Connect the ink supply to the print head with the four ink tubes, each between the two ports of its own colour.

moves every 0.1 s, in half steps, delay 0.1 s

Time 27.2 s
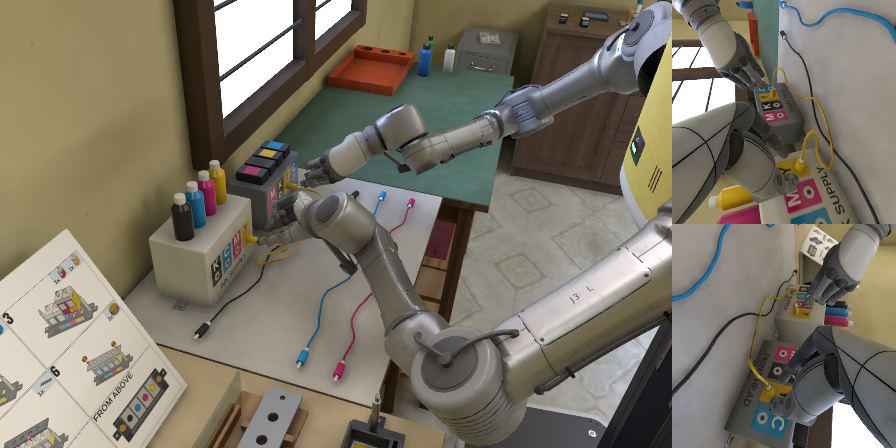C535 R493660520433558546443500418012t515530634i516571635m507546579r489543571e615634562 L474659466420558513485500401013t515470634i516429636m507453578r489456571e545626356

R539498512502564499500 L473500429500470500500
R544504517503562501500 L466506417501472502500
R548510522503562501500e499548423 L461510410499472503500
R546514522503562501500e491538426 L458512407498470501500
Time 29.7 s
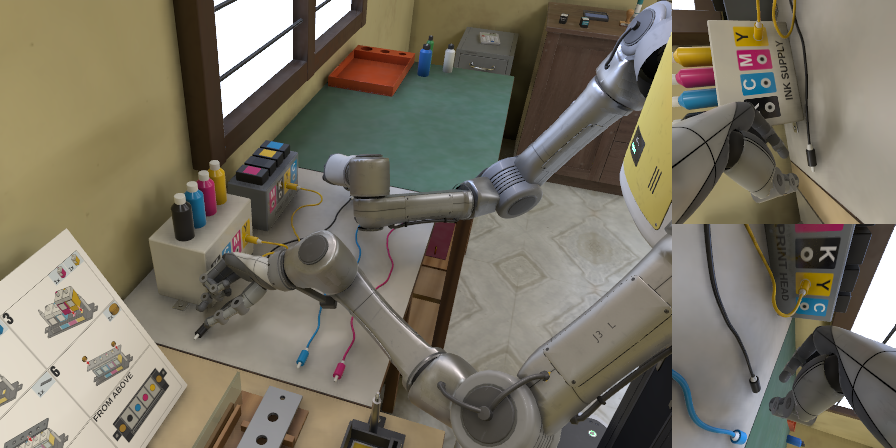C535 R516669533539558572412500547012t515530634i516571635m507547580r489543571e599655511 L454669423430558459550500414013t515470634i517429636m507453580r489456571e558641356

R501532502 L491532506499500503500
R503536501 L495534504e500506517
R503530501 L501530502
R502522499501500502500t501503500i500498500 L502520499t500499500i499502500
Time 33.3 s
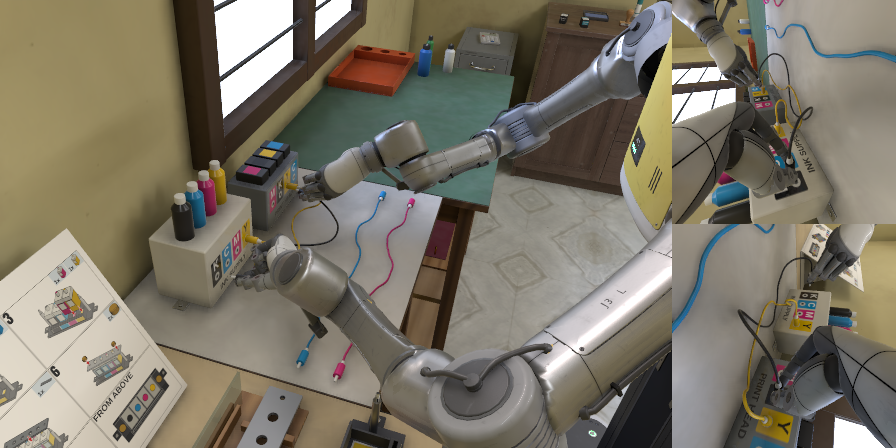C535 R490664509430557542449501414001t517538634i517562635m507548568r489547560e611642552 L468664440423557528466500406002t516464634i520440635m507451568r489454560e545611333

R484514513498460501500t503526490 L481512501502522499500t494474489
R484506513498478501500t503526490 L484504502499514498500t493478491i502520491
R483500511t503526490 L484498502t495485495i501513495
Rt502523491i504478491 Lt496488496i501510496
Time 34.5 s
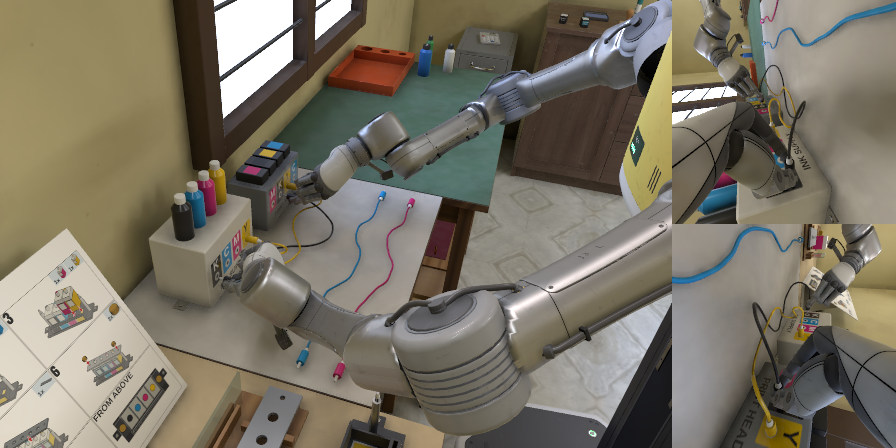C535 R485667511422557524470499405002t516538635i517563636m507548568r489547560e607627565 L463667442428557538453500412004t516465634i518440635m507451568r489454560e535597340

Rt501513496 Lt496487496
Rt501513496 Lt496487496
Rt501513496 Lt496487496
R502498499499496498500t501513496 L503498503503498503500t496487496
R500496500501494497500t501513496 L502498506505494507500t496487496
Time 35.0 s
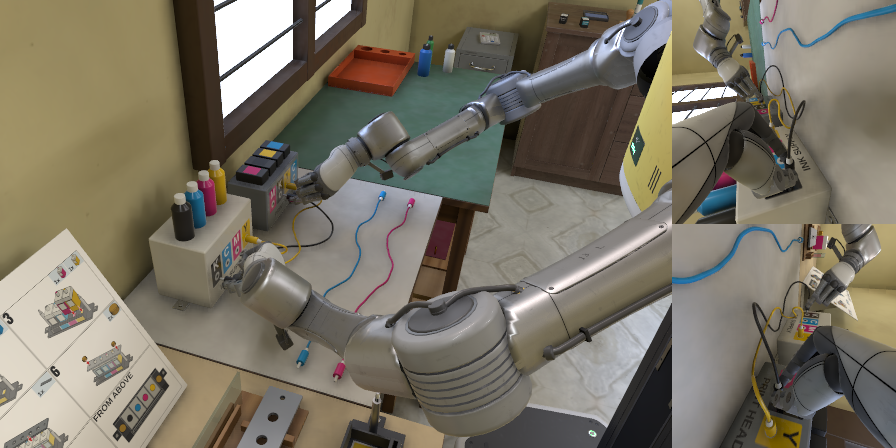C535 R485667511422557524470499405002t516538635i517563636m507548568r489547560e607627565 L463667442428557538453500412003t516465634i518440635m507451568r489454560e535597340

R496496502501494497500t501514496i503486495 L500498504503492507500t496486495i502512495
R494498502t501513496i502487495 L494498502t496487496i502511496
R493498503t501513496 L493498503t496487496
R493498503t501513496 L493498503501500502500t496486496
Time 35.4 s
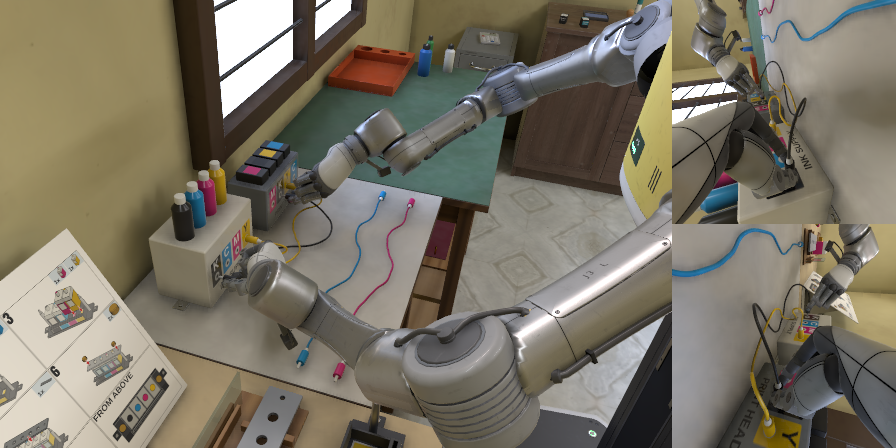C535 R484666511422558521474500404002t516538635i518562636m507548568r489547560e604623566 L462667442424554537457500410004t516465634i519440635m507451568r489454560e538604339

R494498502t501513496i502488496 L494498502t496486496
Rt501514495i502487495 Lt496485496i501511496
Rt501517494i503484494 Lt496483494i501514494
Rt501519493i503481493 Lt496480493i502516493
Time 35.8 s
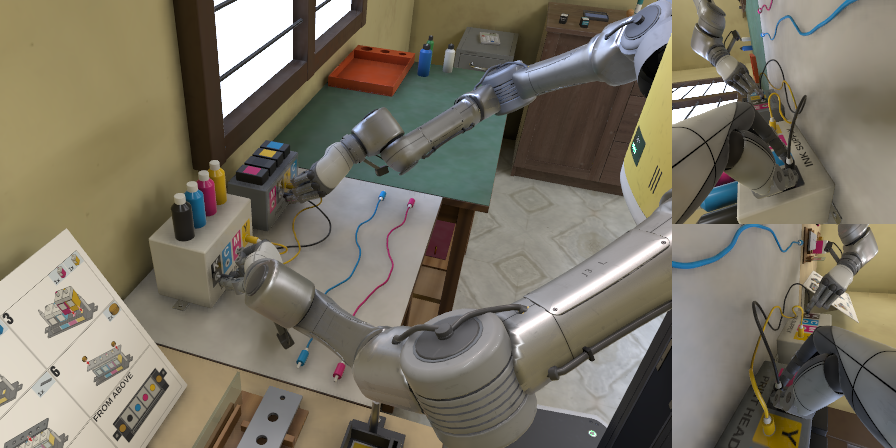C535 R483666512422558521474500403001t516538635i517562635m507548568r489547560e603622566 L461667443424553537457500410003t516465634i519440635m507451568r489454560e538604340

Rt502522492i504479491 Lt496478492i503519492
Rt502524491i504477490 Lt496476491i503521491
Rt502526490i504474489 Lt496474490i501522490
Rt503526490 Lt496474490
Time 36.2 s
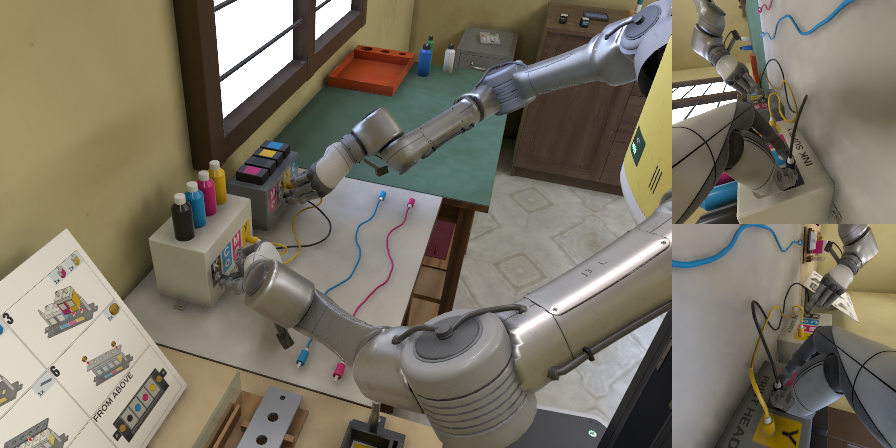C535 R483666512422558521474500404001t517538634i521562636m507548568r489547560e603622566 L461667443424553537457500410002t516464634i522441635m507451568r489454560e538604340

Rt503526489i499475488 Lt496474490
Rt503526490 Lt495475490
Rt503526490 Lt495474490
Rt503526489 Lt495475490
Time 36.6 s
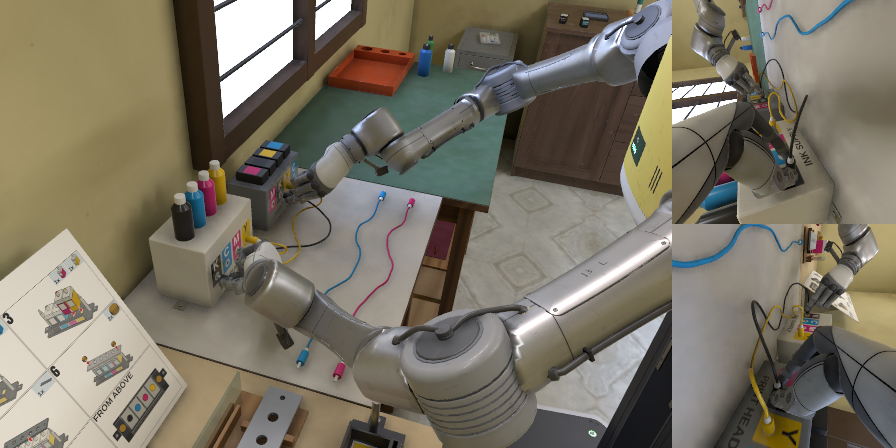C535 R483666512422558521474500404000t517538634i519562636m507548568r489547560e603622566 L461667443424553537457500410002t516464634i521440635m507451568r489454560e538604340

Rt503526489 Lt495475490
Rt504526490 Lt495475490
R498498501t505536483i506466481 L499498503t497465484i502531483
R496498502t505538481i506464479 L497498503t497463482i502533481
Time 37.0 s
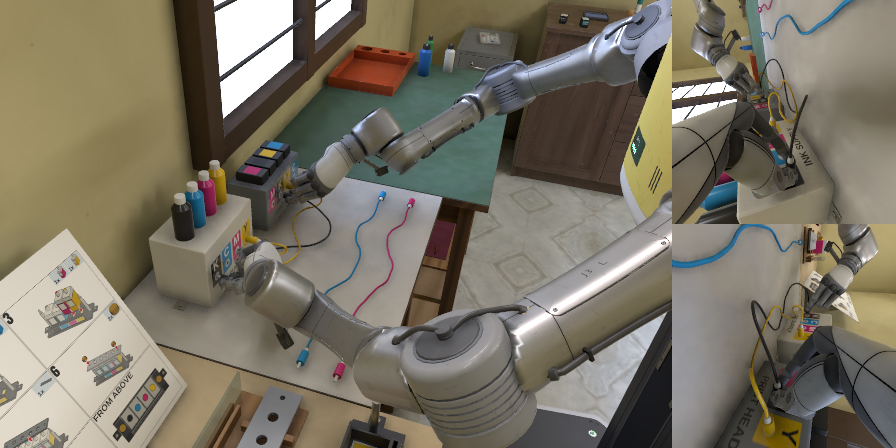C535 R483667512422558521474500403000t517538634i518562636m507548568r489547560e603622566 L461667443424553537457500410002t516464634i521441635m507451568r489454560e538604340

R494498502t506538481i507464479 L495498504t497462481i503534480
R493498503t506538481 L493498503t497462482
R491498506t506538481 L493498503t497463482i505535479
R491498506t506538481 L490498502t496463482
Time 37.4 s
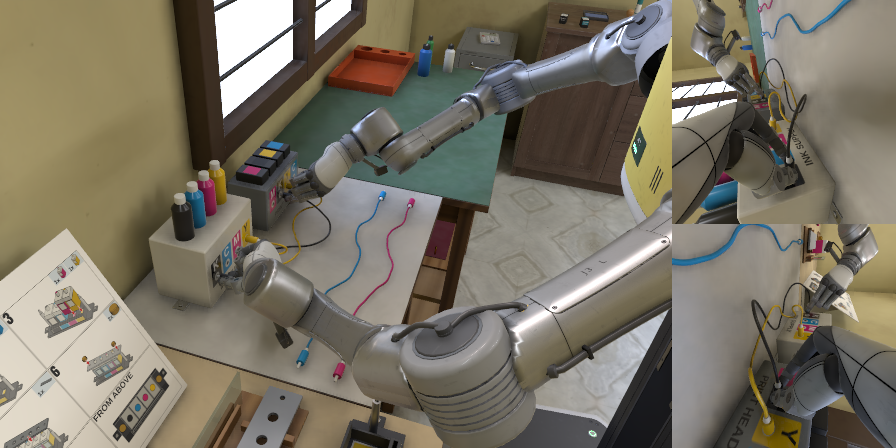C535 R482666512422559521474500403000t517539634i517561635m507548568r489547560e602622566 L460666443424553537457500410002t516464634i519441635m507451568r489454560e538604341

R491500506t506538481 L488500503t496463482
R490500506t506538481 L488500503t496462481
R488500507t506538481 L488498503t495463482
R486500508t506538481 L486500503t495463482
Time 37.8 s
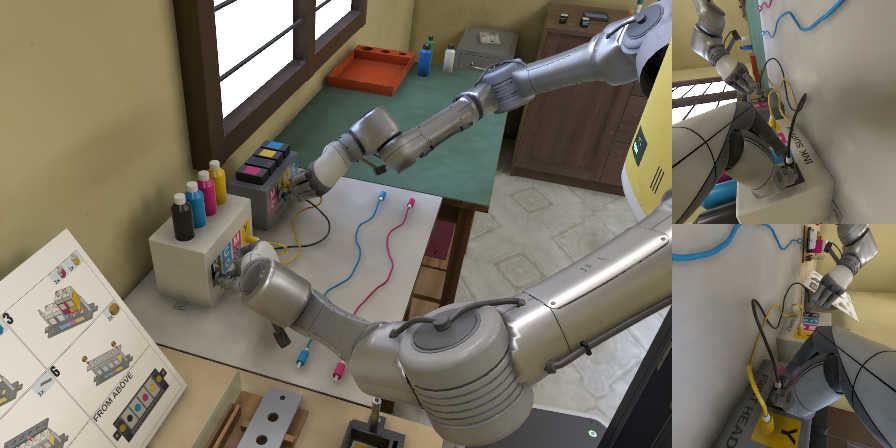C535 R482666512422559521474500403000t517539634i517561635m507548568r489547560e602621566 L460666443424554537457500410002t516463634i519441635m507451568r489454560e537603341

R486500508t506538481 L486500503t495463482
R486500508t506538481 Lt494463482
Rt506538481 L487500505t494463482
Rt505538481 Lt494463482
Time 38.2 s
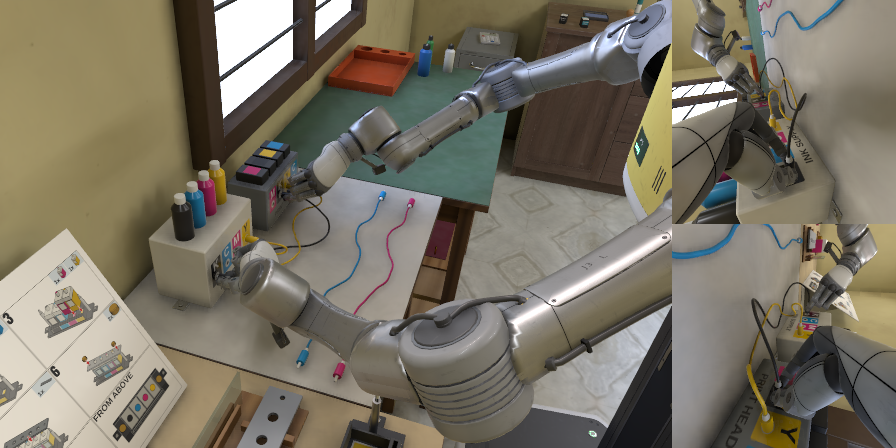C535 R481666512422559521474500403000t517539634i517562635m507548568r489547560e601621566 L459666443424554537457500410001t516463633i519441635m507451568r489454560e536603342

Rt505537482i507465481 Lt496465483i505534480
R491500506t502519493i503482493 L491500504t496482494i502517493
R496500502500500500500t500499500i500499500 L496498502t500500501i500501500
R500498500i500501500 L500498500t500501500i500499500
L502498499
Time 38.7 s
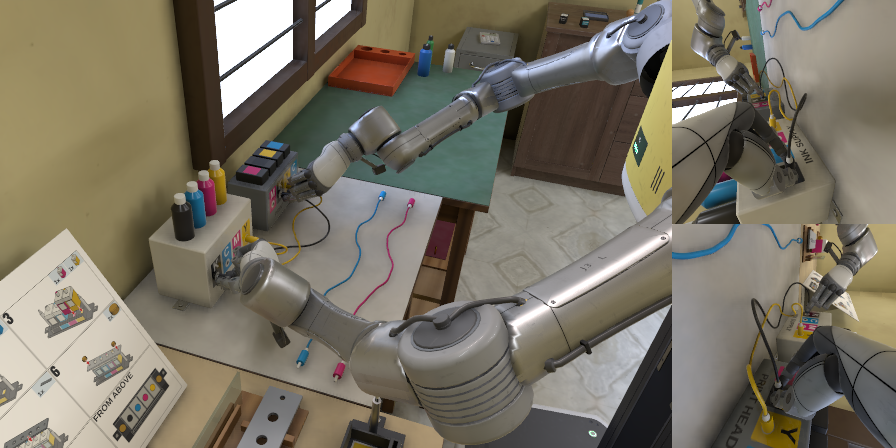C535 R481666512422559521474500403002t516537634i517563636m507548568r489547560e601621566 L459666443424554537457500410004t516465634i519439635m507451568r489454560e537603342

R506498500t500500499 L506498498502496499500t500500499i500500499
R512498497501502502500t500499500i500500499 L512496497501488497500t500500499i500499499
R511498495501504502500t499496500i499504499m500500501r500499501 L514496498498482494500t500502500i500497500
R511498495501504502500i499505499m500499505r500498505 L513496499496478495500t500502500
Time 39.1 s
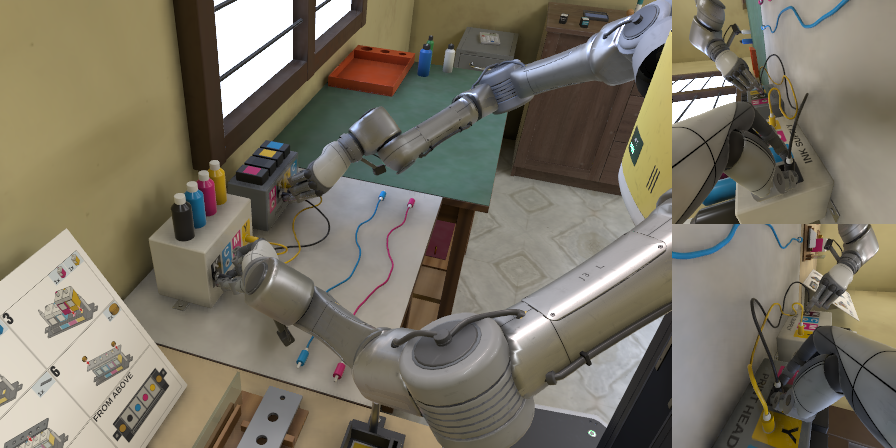C535 R482667512422559522473500404005t516536634i517565635m507548568r489547560e602621567 L460667443423555532462501408006t516467633i519437635m507451568r489454560e538606340

R511498495501504502500i499503500r500497507 L514498497498484496500
R517502495m499499508r500498507 L519500494t500499500i499498500m500501505r500502505
R516502496m499500505r500499505 L517498493500498500500i498498500m500502508r500503507
Ri500499500m500501504r500500504 L511500495t500499501i498498501m500502508r500502507
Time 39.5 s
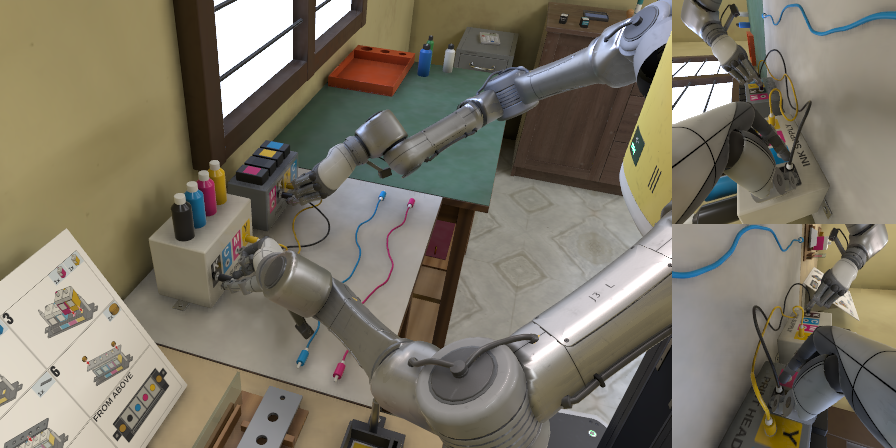C535 R484667511422558524471500404009t516533634i516569635m507547575r489544568e605625565 L463667442422557525470501404008t516467634i518434635m507452571r489455563e543612338

Rt500501500m500500502 Lm500500505r500500506
Rm500500502 Li499499500m499500505r500500504
Ri500501500m500500503 Lt500499500i499501499m499500502
Rt500501500i500499500 L502496499i500501500m500500502
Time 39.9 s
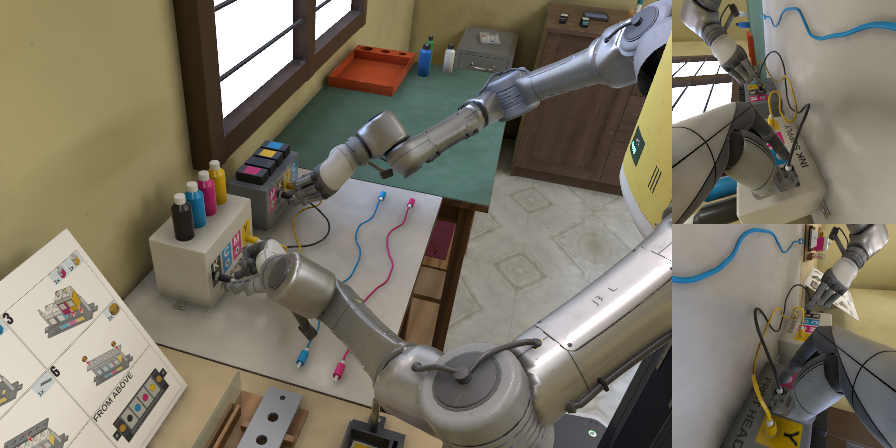C535 R485667511422558524471500404008t516534634i516568635m507547578r489544571e606625565 L464667442422557524471501404008t516467634i517433636m507453579r489457571e544613337

Rt500505499i500495499m499500500r500500499 L503496497
R503498501t500501500i500499500m500500501r500499500 L502498495t501496500i501503500
Rt500503500i500498500r500500501 Lt501495500i501506500
Rt500503501i500497501m500500501r500500501 Lt501495500i500506500
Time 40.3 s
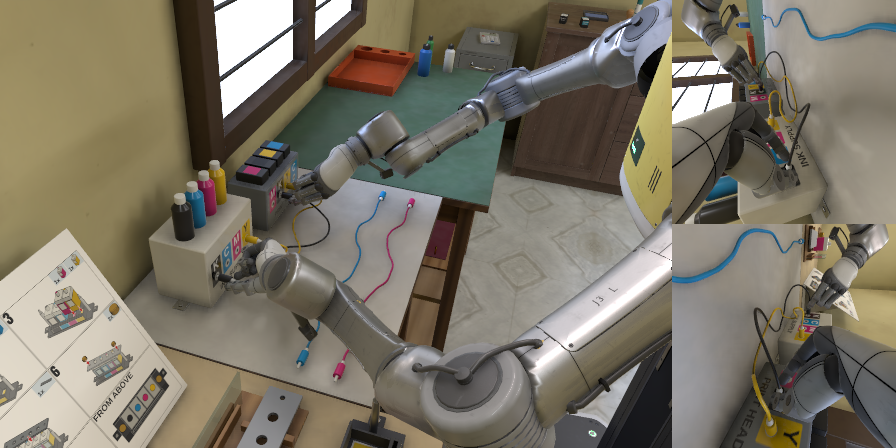C535 R485667511422558524471500404005t516536634i517567635m507547580r489543571e606625565 L464667441422557524471501404004t516464634i517435636m507453580r489457571e544613337

Lt501495500i500506500
Rt501504500i501495500 Lt501496500i500501499
Rt501506500i500499500 Lt500499500i501503499
Lt500495498i501508498
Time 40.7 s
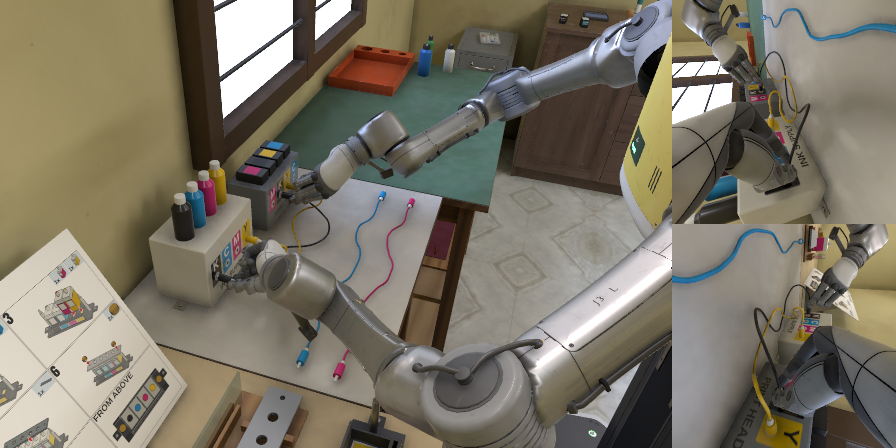C535 R485667511422558524471500404000t517540635i517563636m507547581r489543572e606625565 L464667441422557524471501404000t517460635i517439636m507453580r489457571e544613337

R502498499t500503499i500495499 Lt501492497i502511497m500500497r500500497
Rt500505497i501489497m500500497r500500498 Lt500493498i501509498
Rt500505497r500500497 Lt500495499i501507498m500500496r500500497
R499498498t501508497i502490497m500500496r500500497 L500498500m500500497r500500497
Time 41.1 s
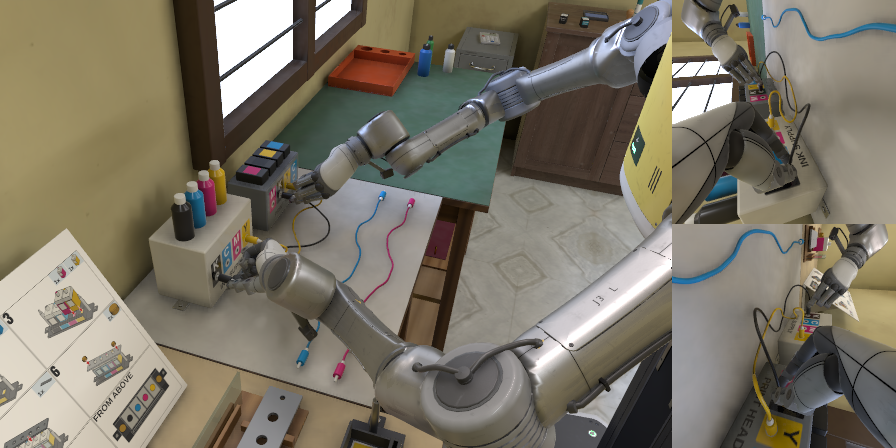C535 R485667511422558524471500404000t517541634i517561636m507547579r489543570e606625565 L464667441422557525470501404000t517460634i518441636m507453577r489457568e544613337

R497498499t501508498m500500497r500500497 L497498503t501493498i502508497m500500497
R496498500t501506499i501494498m500500497r500500497 L496498506t501491497i502510497m500500497r500499497
R492500501t501508498i501493498m500500497r500500497 L491500506t501490497i501510497m500500497r500499497
R488500503t501509498i501492498m500500497r500501497 L488500507t501489496i501511496m500500497r500499497
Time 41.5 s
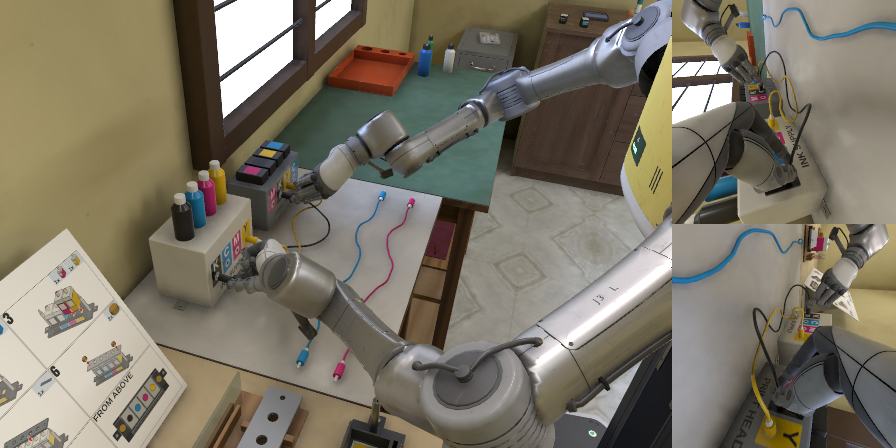C535 R485667511422558524471500404000t517541635i518560636m507547575r489544566e605625565 L464667442422557524471501404000t517460635i518442636m507453573r489456564e543613338

R484500504t501508498m500500497 L485500506t501487496i501512495m500500497
R481500508t501508498i501492497r500501498 L481500506t501490497i501509497m500499498r500499498
R478500509t501508498i501491497r500501499 L477502507t501491498i501508498m500499500r500499500
R474500511t501508498 L475502508t501491498m500500501r500500501
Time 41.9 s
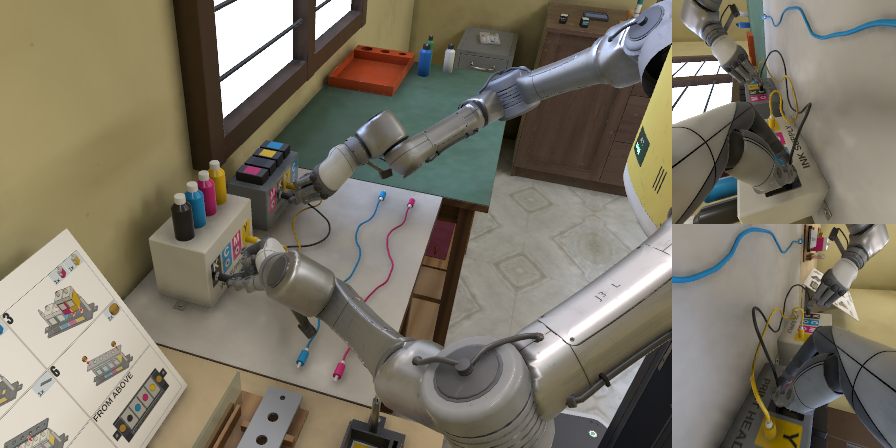C535 R484667511422558524471500404000t517542634i518561636m507547572r489545563e604625565 L463667442422557524470501404000t517460634i518442636m507452570r489455562e543612339

R473502509m500500501r500500501 L471502508
R478502509t501509497
Lt501491498i502510497m500500502r500500501
hold
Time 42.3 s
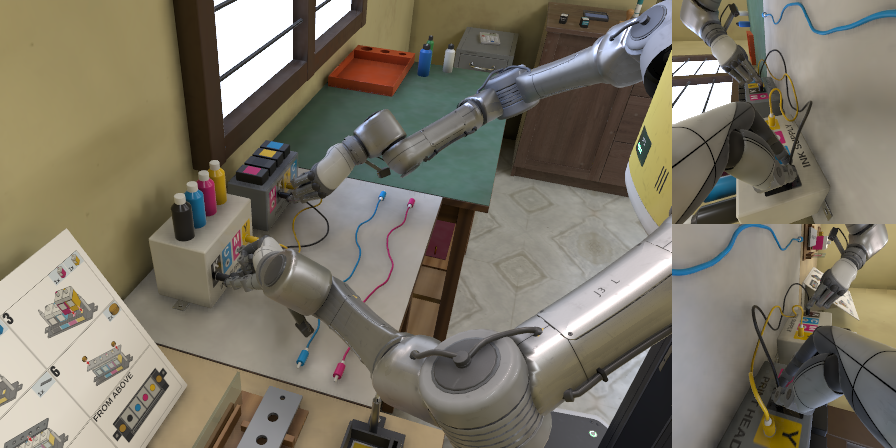C535 R483667511422558524471500404000t517541635i518560636m507547572r489545564e603624565 L462667443422558524471501404000t517460635i518442636m507453571r489455563e542612340

hold
Rt501509497 Lt501490497r500500501
R487500505t501507498i501494498m500500501r500500501 L488500503t501492498i501507498m500500501r500500502
R496498502500500500500t500499499i500501499m500500502r500499504 L496498502t500499499i499498499m500500504r500501504
R500498500t499492500i499508500m500500502r500499506 L500498500t499507499i498490499m500500506r500501506
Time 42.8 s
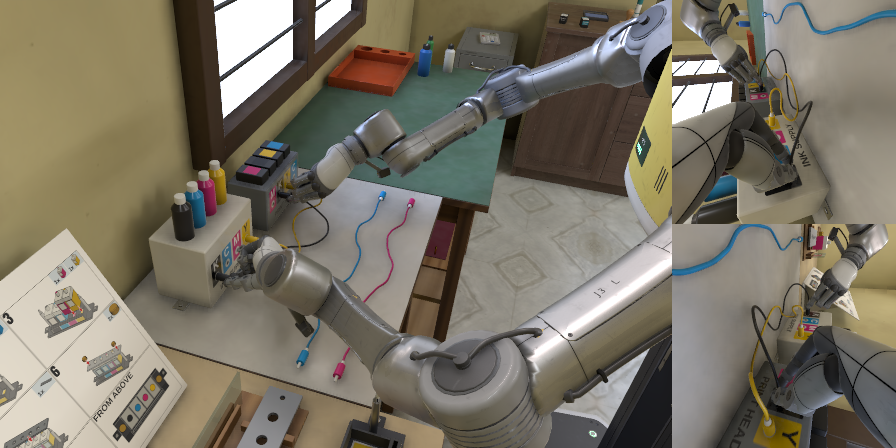C535 R483667511422558524471500404000t517541634i518560636m507547573r489545564e603624565 L462666443422558524471501404000t517460635i518442636m507452573r489455565e542612340

R504494498t498490500i498510500m500500502r500499506 L504494498502498499500t499508500i498485500m500500506r500501505
R515478494500510500500t498490500i498510500m500500502 L516478498502490499500t498509500i498486498
R530464490500522500500t499495500i499505500m500500502 L532464493500478500500t499504500i499494499
R545458493501538502500t500499500i500501500m500500502 L543458489499462503500t500501500i500499500r500500501
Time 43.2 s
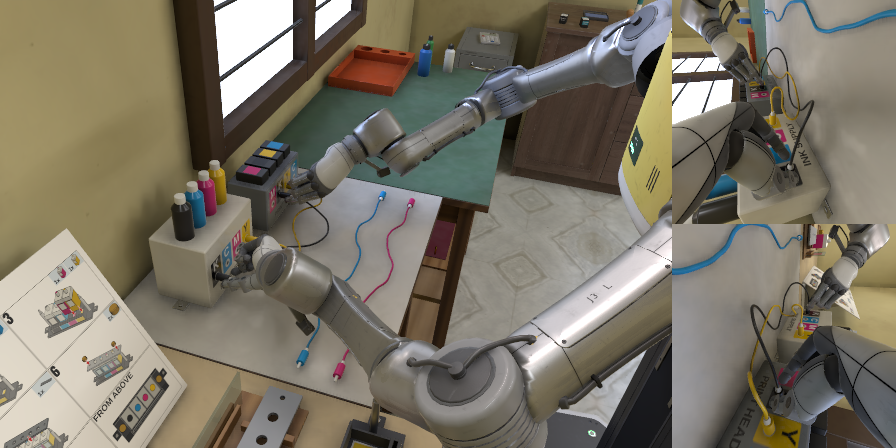C535 R484666511423559525469500405011t515531634i516569635m507547576r489544571e605625565 L463666443422558522474501404011t515469634i516430636m507453580r489456571e544614338

R553466502503554501500m500500502 L546466481499448503500i500501500
R563480516503562501500m500500502 L550480469501440502500
R575492530501564502500m500500502 L552492459501436502500i500501500
R588504542501564502500m500500502e551564440 L559504448499436503500
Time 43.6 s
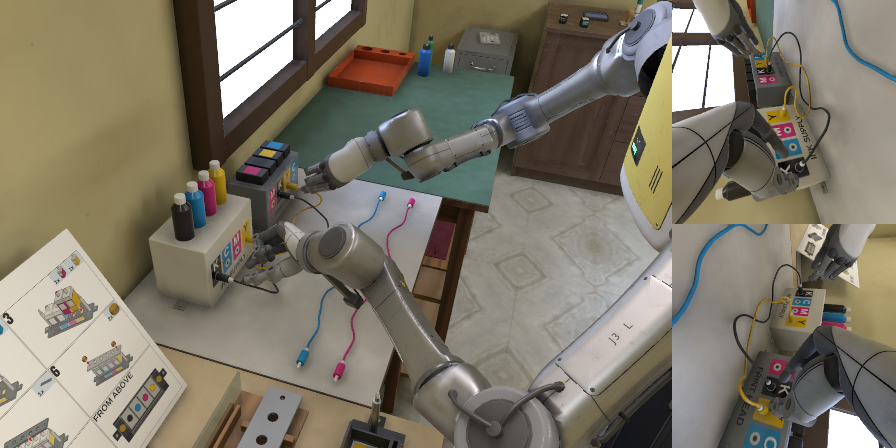C535 R495659513436559550439500421013t515530634i516571635m507547578r489544572e613640555 L472659437419558495507501400013t515470634i516429635m507453580r489456572e557632340

R596512549503564501500 L565510443498436501500
R597516551503564501500 L565516441498436501500
R592520551502564499500 L559520443498436501500
R581522545504564498500 L551524451496436502500
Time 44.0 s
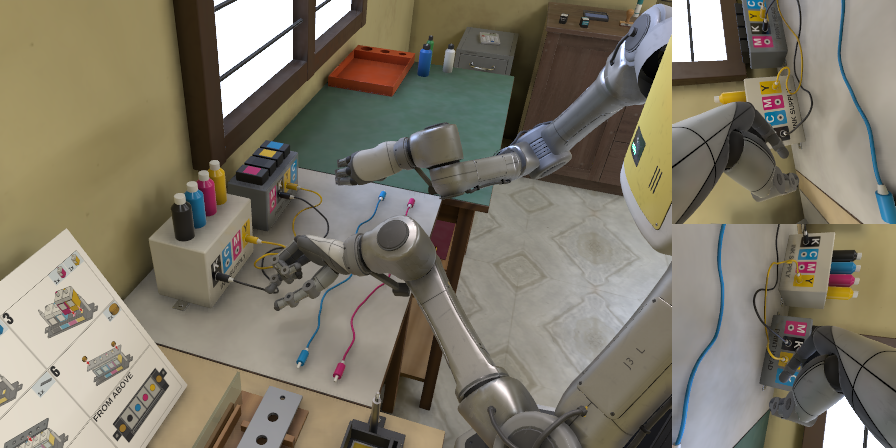C535 R515661524464559572410499455012t515530634i516571635m507547580r489544572e625652544 L485660424429558460550501413013t515470634i516429635m507453580r489456572e572648348

R565522538504564498500 L541524462496436502500
R544522528502566499500e478526431 L528524473498436501500
R525524518502562499500 L515524485498440501500
R510520509504552498500 L505520496498450501500
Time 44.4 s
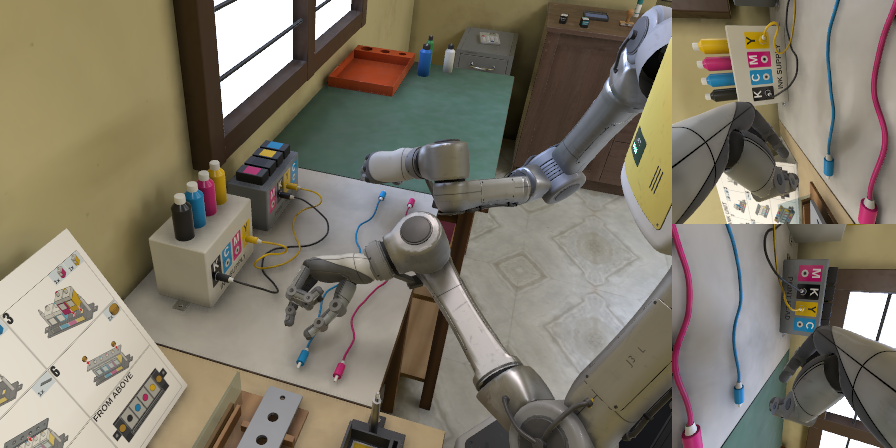C535 R530666533500559581400500500012t515530634i516571635m507547580r489544572e628659530 L494665414454558433583501444013t515470634i516429635m507453580r489456572e581657362

R503516501502540499500 L501516502497462499500e483498563
R501506497502522499500 L501508502497478499500
R501500497 L503500501
hold
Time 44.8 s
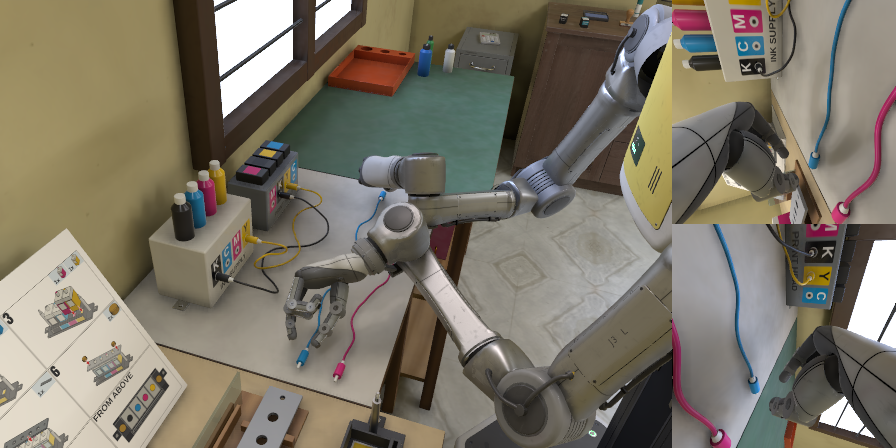C535 R532669534523558578404500528012t515530634i516571635m507547580r489544572e621661521 L495669413475557422595500470013t515470634i516429635m507453580r489456572e579657375

R502498499500500500500
R502502499 L500502500
R501520497 L500520500
R503538497500502500500 L500538500
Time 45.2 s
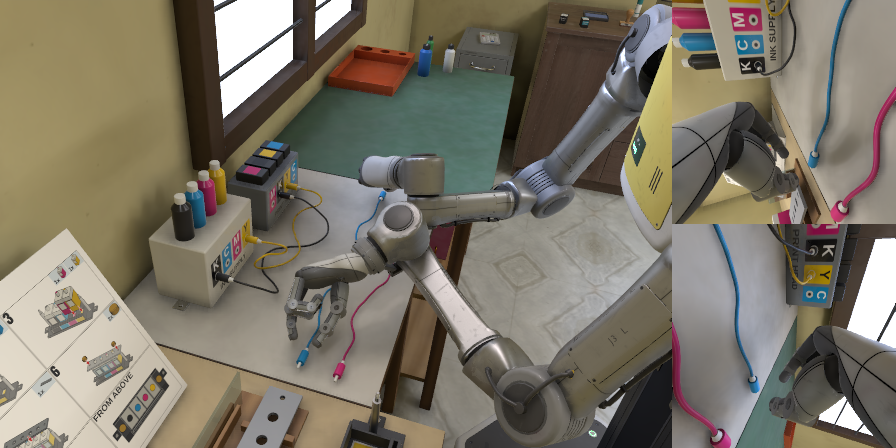C535 R532669534524558578404500529012t515530634i516571635m507547580r489544572e620661521 L496669413475557421595500470013t515470634i516429635m507453580r489456572e579657375

R504542498 L501544497
R502534499t500501500i500498500 L501536497t500498500i500502500
R502522499t500504500i500495500 L502522499t501495500i500505500
R502512499 L503512501502500499500t501495500
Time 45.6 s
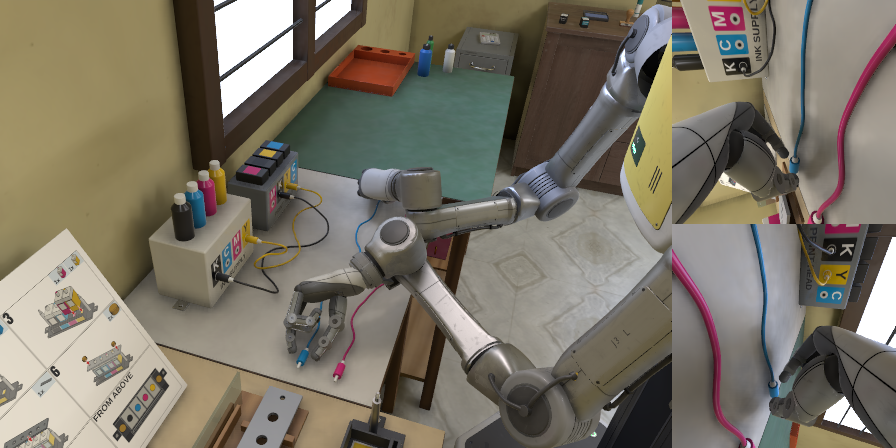C535 R533677533525558578405500530012t515531634i516570635m507547580r489544572e622662519 L495677413476557421595500470012t515469634i516430635m507453580r489456572e581658375

Rt501504500i501495500 Lt501495500i501505500
Rt501504500i501494500 Lt501495500i501506500
Lt501494500
Rt500504500i501492499 Lt501494500i501508500
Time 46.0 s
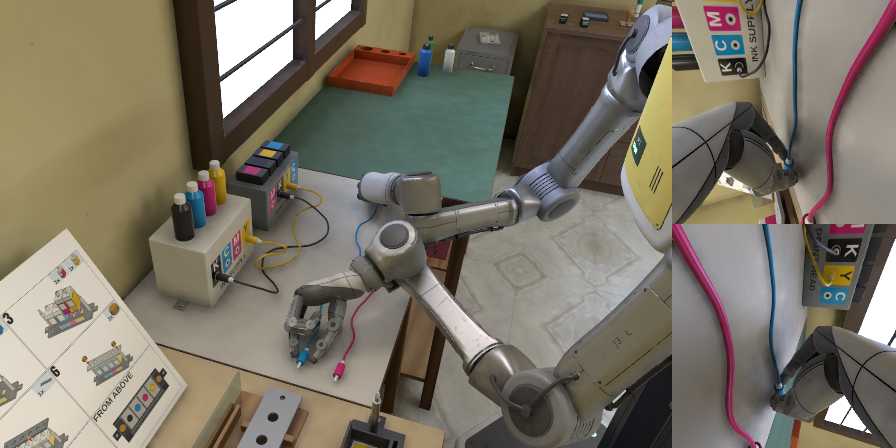C535 R533679533524557578404500530005t516536634i516566636m507547580r489544572e623662519 L496679413476557422596500470005t516464635i517434636m507453580r489456572e581658375

Ri501491499 Lt501497499i501504499
Rt500501500i501495499 Lt501488496i502513496m500500499r500500498
Rt501510497i503486495m500500499r500500498 Lt502479492i504521491m500500496r500500497
Rt502519493i504478491m500500496r500500497 Lt503473489i505527488r500500497
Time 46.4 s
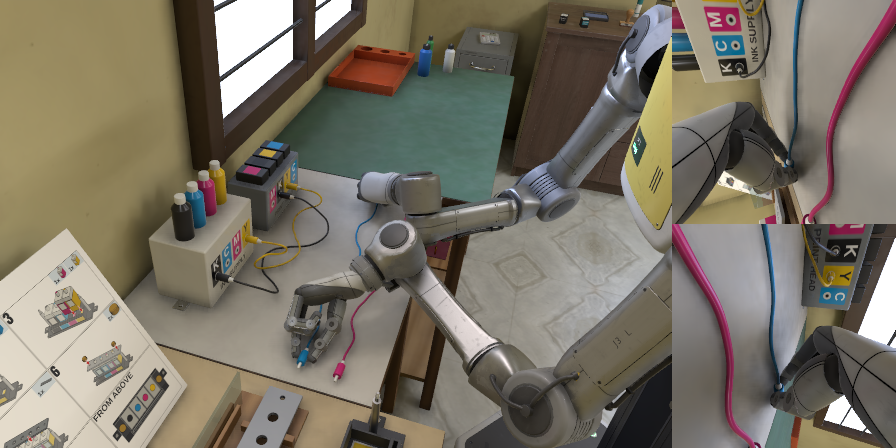C535 R532679533524557578404500529003t516537635i517564637m507547580r489544572e623662519 L496679413476557422595500470002t516463635i517436637m507453580r489456571e581658375

R503498501500498500500t502525489i505472487r500500497 L501498497500502500500t503474489i505527488m500500497r500500497
R504478498500488500500t502524490m500500497r500500497 L502478499500512500500t503474489i505528487m500500497r500500497
R503454497500476500500t502525490i505472488m500500497r500500497e513492536 L503454503500524500500t503474490m500500497r500500497
R493438494500460500500t502522492i503476490m500500497r500500497 L499440513500540500500t502481494i503521492m500500497r500500497
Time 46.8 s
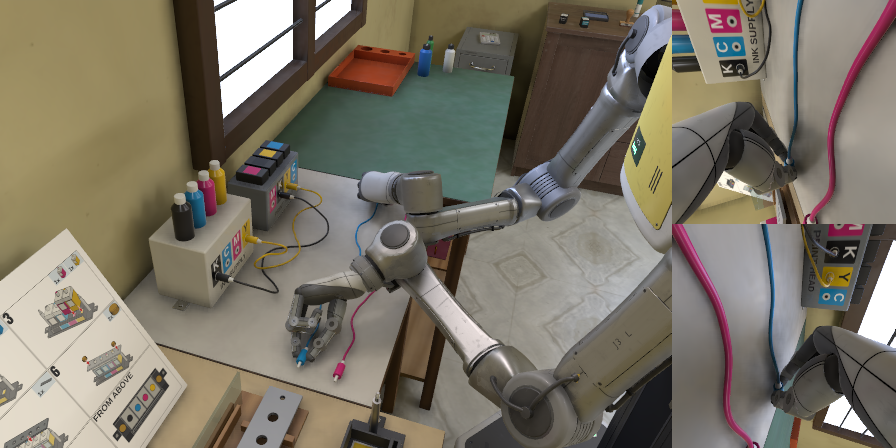C535 R532677533521557579404500526000t517539634i518562636m507547576r489544568e624662520 L495677413473557422594500467000t517461634i518437636m507452575r489456567e581658373

R480438493500448500500t502519493i503479491m500500497r500500497 L490438528500554500500t501484494i502518493m500500497r500499497e479482439
R459446491500442500500t502522492i503477490m500500497r500501497 L477446548500558500500t501486495i502515494m500500497r500499497e465474445
R442456489500440500500t503524491i503474489m500500497r500501497 L466456566502560499500t502483494i503518493m500500497r500499497
R428464488500438500500t503526490i501473488m500500497r500501497 L456464578502562499500t502480493i503520492m500500497
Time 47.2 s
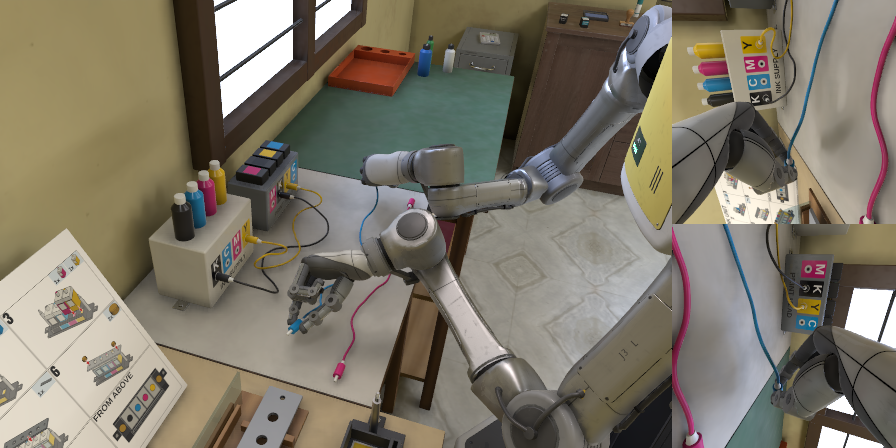C535 R527665532493557582400500492000t517538634i521562636m507547572r489544564e627658533 L492665420448557436577500437001t516462635i517438636m507452571r489455563e577655362

R424472488498438501500t503526490m500501497r500501498 L452472584502562499500t502477492i504522491m500499497r500499499
R426482489498438501500t504526490i505474488 L453482580502560499500t503475491i505524490r499498499
R430490492498438501500t504525490i504473488r500502499 L455492570503562501500t503473489i505527488
R438504497498438501500t504525490 L458504556503564501500t503473489
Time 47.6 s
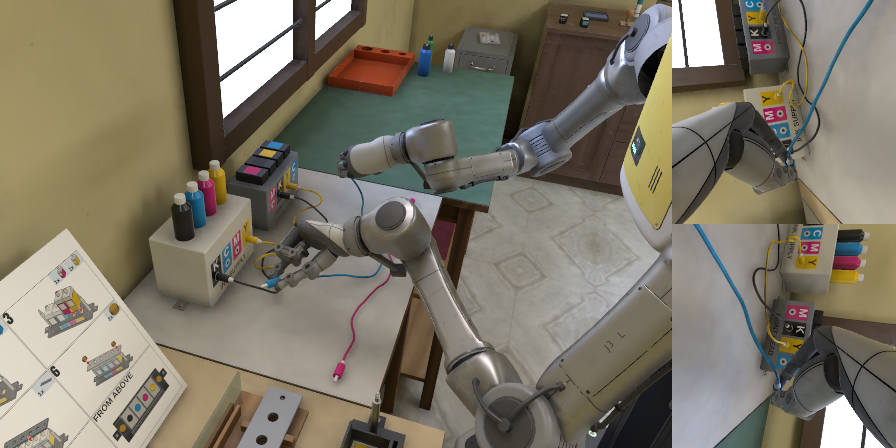C535 R510660529459557571413501450000t517538634i518562636m507548568r489545561e624649549 L481660438426557464543499410001t517461635i517438636m507451568r489454561e566647358

R450516503498438501500 L460514540502562499500t503473489
R462524507498436501500 L467524524502562499500t503473489
R470526510498438501500t504526490i505474488 L470528512502562499500t503474489
R476522514498448501500t504526490 L473524502502552499500t503474489
